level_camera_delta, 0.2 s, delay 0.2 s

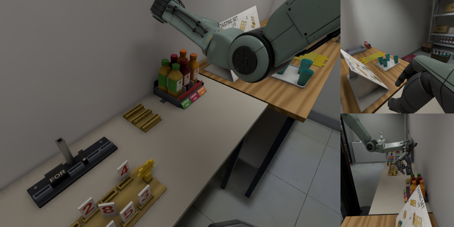R 148 346 808, 17 77 62, 98 -6 -20, 20, tips 19 29 148, 20 83 150, 8 53 86, -13 48 79. Base. Camera 606, 1 68 74, 100 -2 0

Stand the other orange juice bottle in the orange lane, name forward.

R510488493500500499500t500500500i500500500m500500503r500500500
